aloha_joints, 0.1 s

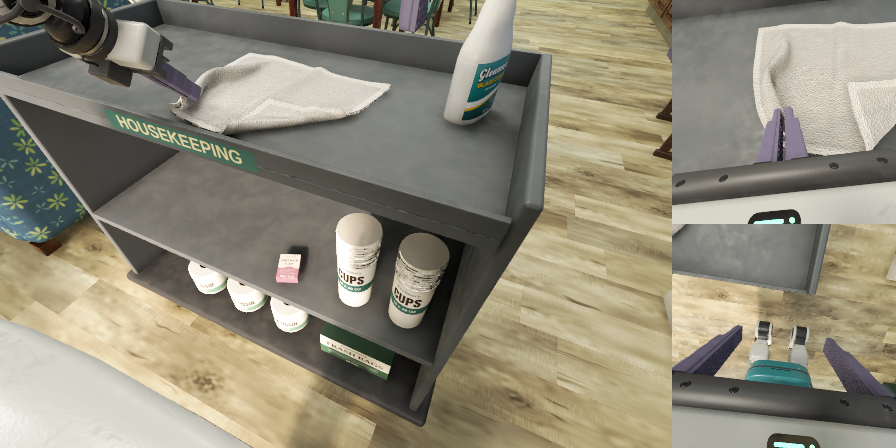R joints 156 -4 -122 61 -19 101 -128, 372 21 1088, 0 0 -100, 0 -100 0, 128. L joints 130 90 -115 108 -104 64 26, 532 497 893, 70 7 -71, 10 -99 0, 5. Torso joints 170. Camera 142 35 1140, 62 30 -72, 43 -90 0
[2.277, 1.571, -2.011, 1.882, -1.819, 1.109, 0.458, 0.04, 2.714, -0.067, -2.136, 1.073, -0.330, 1.765, -2.235, 1.00, 0.170]

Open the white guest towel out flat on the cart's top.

[2.272, 1.576, -2.008, 1.858, -1.806, 1.101, 0.427, 0.05, 2.714, -0.068, -2.136, 1.072, -0.330, 1.765, -2.235, 1.00, 0.170]
